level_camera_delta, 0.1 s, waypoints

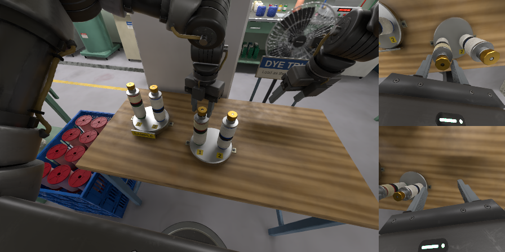R 307 285 368, -3 94 34, 100 0 7, 74. L 44 341 371, 0 100 0, 85 0 -52, 47. Base. Head 11 49. Camera 558, 0 75 66, 100 0 0

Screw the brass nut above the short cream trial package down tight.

R500500500 L500500500500444500500 B500500500
